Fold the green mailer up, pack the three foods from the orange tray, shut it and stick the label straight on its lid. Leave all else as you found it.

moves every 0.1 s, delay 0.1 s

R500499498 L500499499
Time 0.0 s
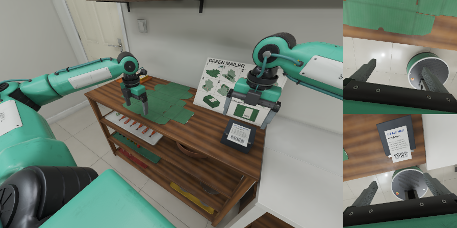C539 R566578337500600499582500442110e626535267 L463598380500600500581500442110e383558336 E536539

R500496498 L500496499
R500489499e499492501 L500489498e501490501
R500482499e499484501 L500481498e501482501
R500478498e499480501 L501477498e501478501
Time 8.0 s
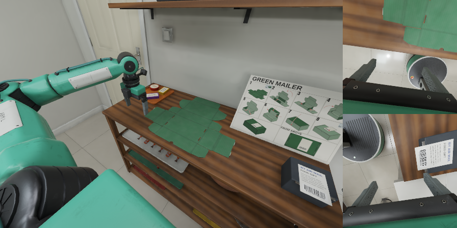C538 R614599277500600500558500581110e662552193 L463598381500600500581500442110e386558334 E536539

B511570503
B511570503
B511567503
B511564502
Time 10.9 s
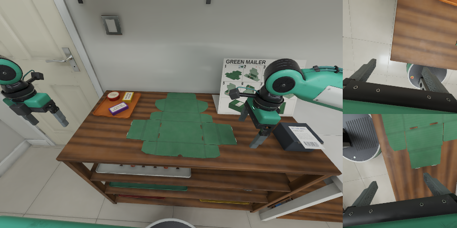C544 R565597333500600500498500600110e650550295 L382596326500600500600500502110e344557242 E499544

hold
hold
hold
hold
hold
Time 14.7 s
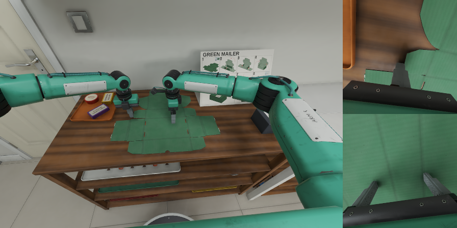C545 R506634381500600500490500600110e589566339 L451631378508600501599492509000e386551311 E495545

L509485500502501480500e480510486
L513485500502501479500
L517487501502500481500
L521489501501500485500
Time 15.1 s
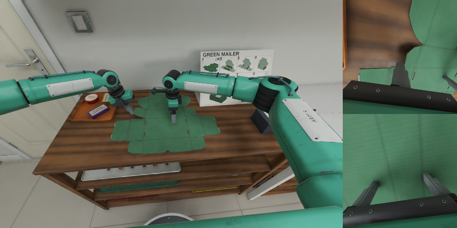C545 R506634381501600500490500600110e589567340 L455625379535593504593464508000e379556306 E495545

L522491501501500491500
L523493501500500497500
L524496501500500502500
L526499502500500504500e521494516
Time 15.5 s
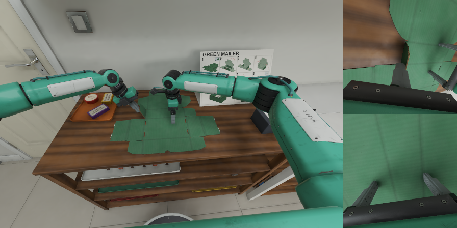C545 R506634381500600500490500600110e589567339 L464623379541591504591459508000e381557308 E495545

L526503502500500504500e523494517
L525508502500500505500e525497517
Re499503500 L522514501499500505500e525500516
L518518501499500505500
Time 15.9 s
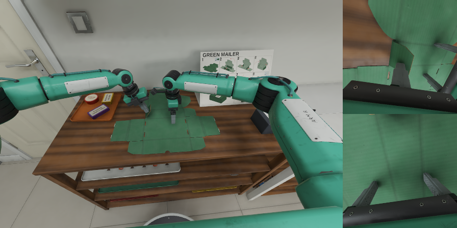C545 R506634381500600500490500600110e588566340 L475626380534594503594466508000e391555315 E495545

L512517501500500506500
L507513499
L502503499500500502500
L495489499500500502500
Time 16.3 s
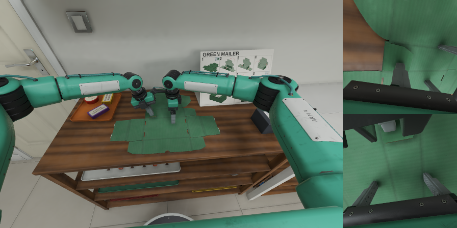C545 R506634381500600500490500600110e588566339 L478631381529596503595471508000e396556318 E495545

L489478499500500504500
L483474499500500505500
L481476497499501506500
L485477492500507508500
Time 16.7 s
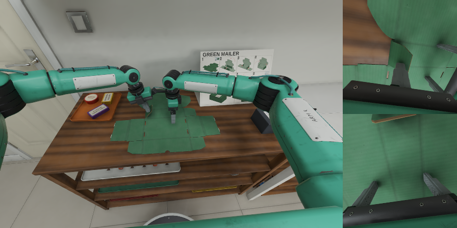C545 R506634381500600500490500600110e588566339 L472621380522597502597478508000e393549316 E495545

L492479486502514508500e500481497
L498485480502518506500
L502492475501519504500
L505497472501520503500
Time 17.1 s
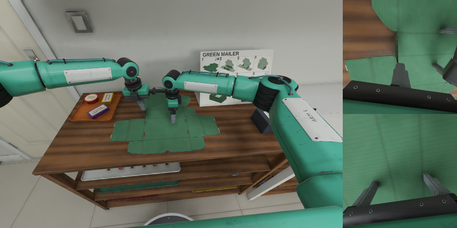C545 R506634381500600500490500600110e588566339 L470615372513599500598487484000e392543314 E495545

L506500470501520502500
L506502469501520502500e496497497
L506502469501519502500
L508502470501519501500
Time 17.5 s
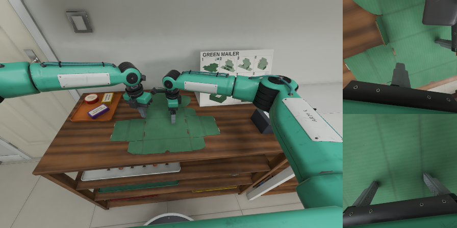C545 R506635381500600500490500600110e588566339 L473616359510599499589491456000e390542313 E495545

L508503470501520501500
L508504471501520502500
L510505470501520502500e504498502
L512506471501520502500
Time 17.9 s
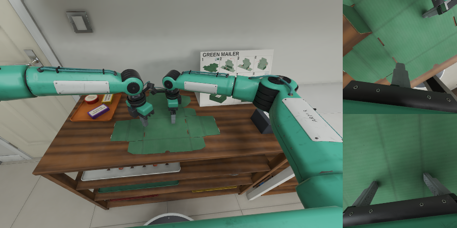C545 R506635381500600500490500600110e588566340 L477617348508600499575493434000e389543312 E495545

L512506473501519502500
L512507473501519502500
L513508473501519501500
L514508473500520501500
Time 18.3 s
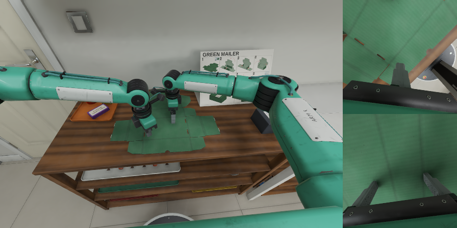C545 R506634381500600500490500600110e588566340 L483621335504600499550497413000e393542315 E495545

L514508474501520502500e516501509
L514508474501520502500e516499509
L514510475501519501500e517503509
L512519477501517501500e518510510
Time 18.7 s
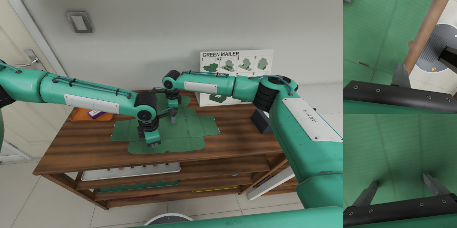C545 R506635381500600500490500600110e588566340 L488624326502600499526499403000e398543318 E495545

L510527481501515501500e517514510
L506525489500509501500
L502517497
L500508500
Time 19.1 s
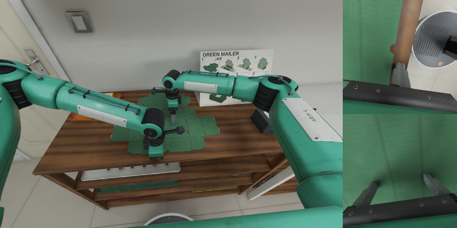C545 R506634381500600500490500600110e588566340 L492634320499600500508500400000e405548322 E495545

hold
hold
L499502506
L499502511
L500501511
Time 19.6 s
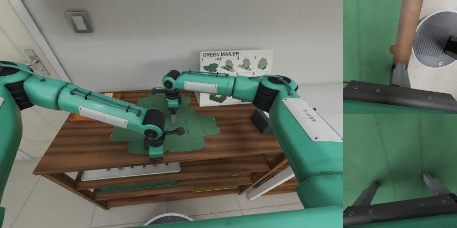C545 R506634382500600500490500600110e588566340 L492634321500600500508500400000e405548322 E495545

L500501507
L500496503
L500491503502500500500
L500486504506500500500
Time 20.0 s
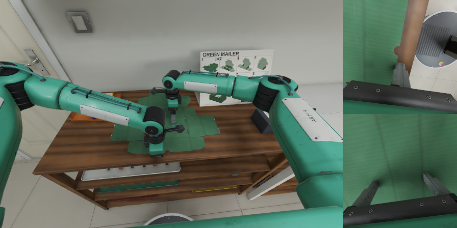C545 R506634381500600500490500600110e588566340 L492633322500600499508499400000e405547322 E495545

L500484505510500500500
L500483507513500501500
L499483509515499501500
L499483511515499501500
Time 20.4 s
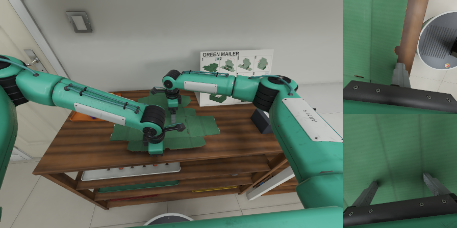C545 R506634382500600499491501600110e588566340 L492628324498599513508513401000e406541321 E495545

L500485511513500501500
L500489503510500500500e505486498
L501494493507500500500e506491500
L501506485e508503504
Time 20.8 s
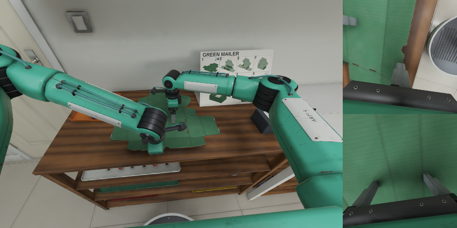C545 R506634381500600500491500600110e588566340 L491622325497596529508529405000e408536321 E495545

L501518485e508514507
L500524489e507517507
L500524494e507516505
L500515498e503511503
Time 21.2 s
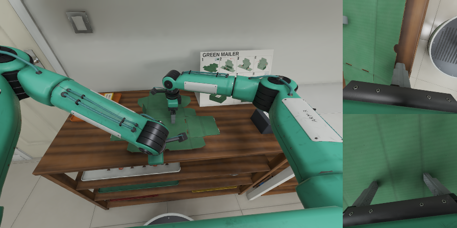C545 R506635381500600500491500600110e588566340 L492630320497595530508531405000e411542323 E495545

L500504499
hold
hold
L500500502496500499500
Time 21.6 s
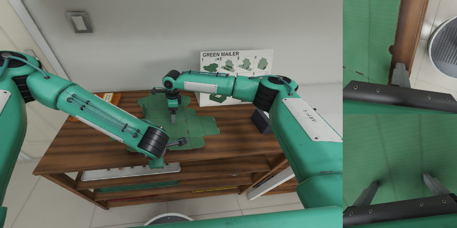C545 R506635381500600500491500600110e588566340 L492633320497595530508531405000e412543324 E495545

L500500503491500499500
L499500504488500499500
L499499504489500499500
L499500505493501499500
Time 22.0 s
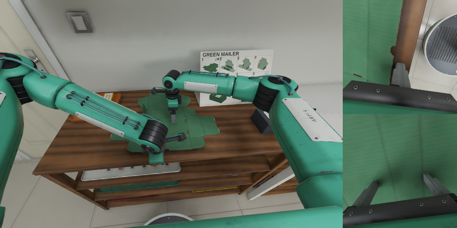C545 R506635381500600500491500600110e588566339 L492633321498598520508520402000e408544323 E495545

L499500507499501500500
L499494508507500501500
L500487508513499501500
L499484511516500501500
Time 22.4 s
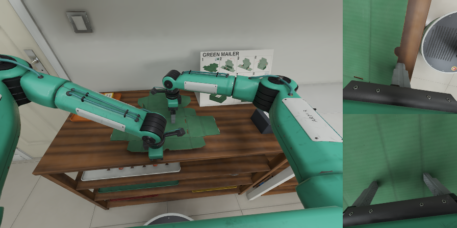C545 R506635382500600500491500600110e588566340 L491631324498598520507520402000e408542322 E495545

L499484513517500501500e508484499
L499486513515500501500e508485499
L500488513511500501500
L499488518507500500500
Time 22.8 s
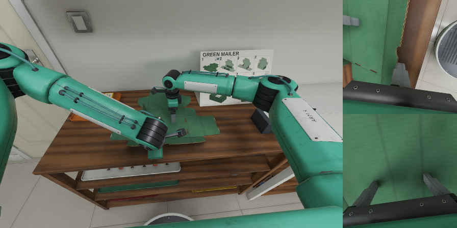C545 R506634382500600500491500600109e588566340 L491625328497592540507540408000e410536322 E495545

L499488524
L498492528500500500500
L498496529497500500500
L498499529496499500500
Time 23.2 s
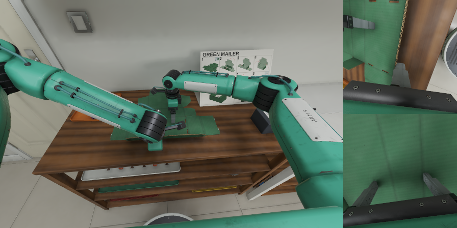C545 R506634382500600500491500600109e588566340 L490621337497591542506542409000e407534320 E495545

L497504528496499500500
L498509526496500499500
L498512523495500499500e499509502
L498513517495500500500
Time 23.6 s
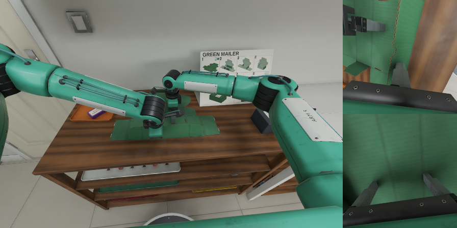C545 R506634382500600500491500600109e588566340 L490623348497594535507535407000e406537320 E495545

L499511511495500500500
L499507506497500500500
hold
L499504503500500500500
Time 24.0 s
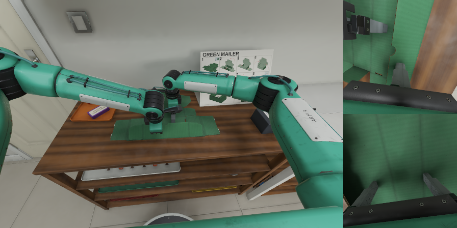C545 R506634382500600500491500600109e588566340 L489626352498596529507529405000e406539321 E495545

L499502502
L499496498498500500500
L500490493496499500500
L500484487495499500500
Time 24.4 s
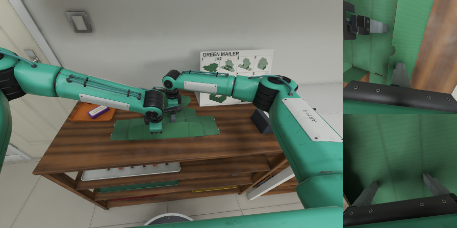C545 R505634382500600500491500600109e588566340 L489624350498596527507527404000e405538320 E495545

L500482480494499500500
L498488467492496499500e492493495
L494496456490492498500e490499495
L485504460493488498500e483503493
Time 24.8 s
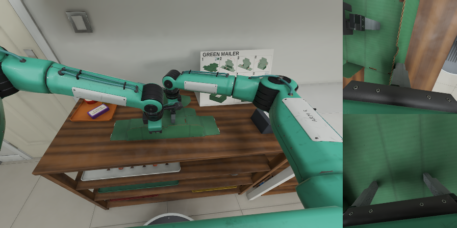C545 R505634381500600500491500600109e588566339 L489619342499598518510518402000e403536318 E495545

L477508474497485497500e477504489
L473511486500483497500e472506487
L471511494502483498500
L471512498503483498500
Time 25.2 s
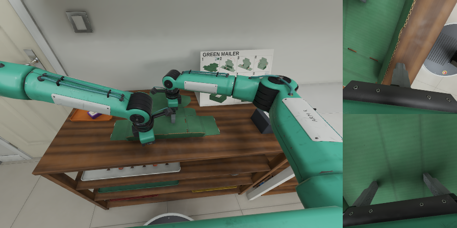C545 R506634381500600500491500600109e588566339 L480623330500599513534512407000e391538313 E495545

L471512499504484498500
L471511498504484498500
L473510498503484498500
L483506499502490499500
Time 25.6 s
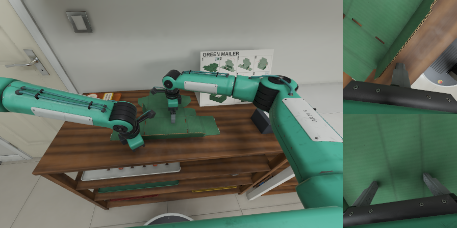C545 R506634381500600500491500600109e588566339 L467628329499598518556515419000e380542305 E495545

hold
L500500500
hold
L500500501500499500500
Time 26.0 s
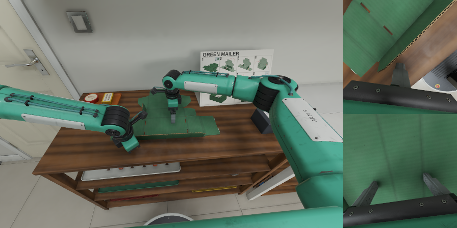C545 R506634381500600500491500600109e588566340 L464629329499598519561516422000e379543304 E495545

L497500508500494499500
L494500517500488498500e499501499
L491500523500484497500e496500497
L490500526500482496500
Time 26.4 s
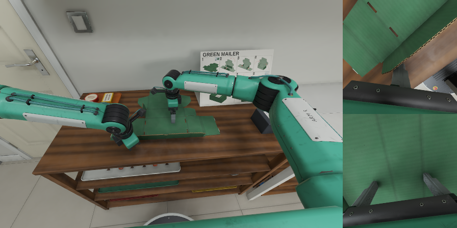C545 R506635381500600500491500600109e588566340 L462629334498598519570515430000e378543304 E495545

L495500528500482494500
L501499529500483492500
L507499526498484491500
L511500522496484490500
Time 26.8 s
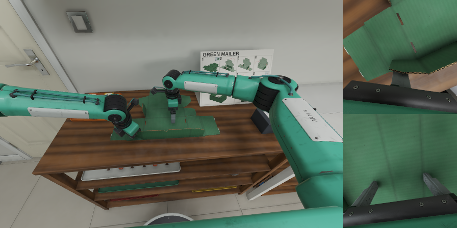C545 R506634381500600500491500600109e588566340 L460629346503598518587506450000e377546304 E495545

L518500518495484490500
L522499514494484490500e512506511
L525499509494485490500
L526499504493486491500
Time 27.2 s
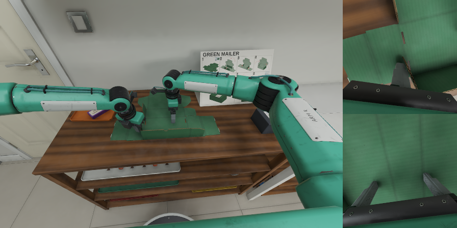C545 R506634381500600500491500600109e588566339 L468629353514598512596490473000e381549307 E495545

L524500498493486491500
L523499494493486491500
L521500488492486491500
L519500484492487492500
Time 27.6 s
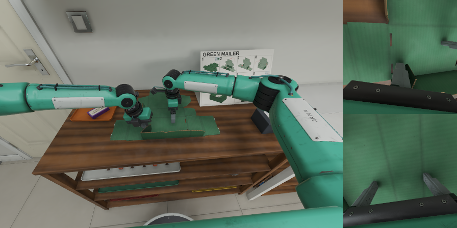C545 R506634381500600500491500600109e588566339 L478629352525597506597475495000e383553310 E495545

L512500488495492495500
L504499496
L498499506499500501500
L496500514499500502500
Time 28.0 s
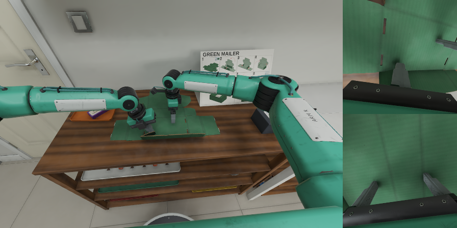C545 R506634381500600500491500600109e588566339 L482629349530595503595469506000e384555310 E495545

L494500520500500503500e507496505
L491499523500500504500
L490497524500500506500
R501503497 L491497522500500506500
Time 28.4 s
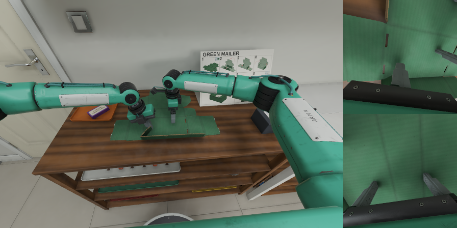C545 R506634381500600500491500600109e588566339 L479629358526597502596474506000e387553312 E495545

R506485495501502500500 L495497514500500504500
R514463492501504500490 L498498506501500502522
R524452488502507501500 L505499503504499504500
R534458482502508501475e538477488 L510500505507499507540
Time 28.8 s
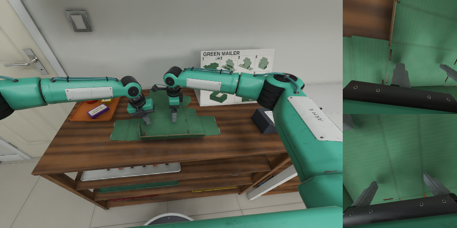C545 R508627379500600500494500600109e592562338 L477628362521598502598479506004e389552313 E495545

R542469479502509501500 L512500508509499508500
R544476476503510501483 L511501509509499508523
R541482468503511502500 L511501509509499508500e523488511
R535486460503511502484 L511501508509499508520
